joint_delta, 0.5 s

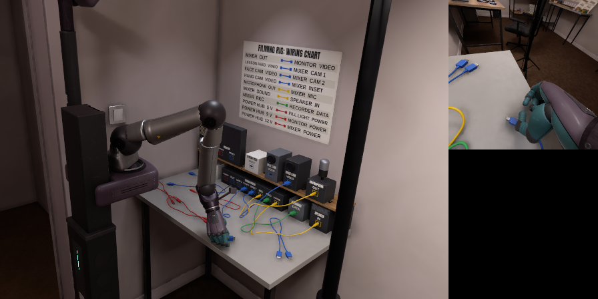R joints 57 68 21 118 59 -55 32, 316 -310 10, 38 -19 -90, -67 -73 -13, 5, tips 18 33 105, 18 62 108, 6 44 74, -10 40 66, -21 39 60. Torso joints 788. Base. Camera -594 -1186 858, 66 67 -34, 72 -69 5

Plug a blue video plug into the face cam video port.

R480509510491520489500503t499497503i501500500m500500500r500500499l500500500 B500500500
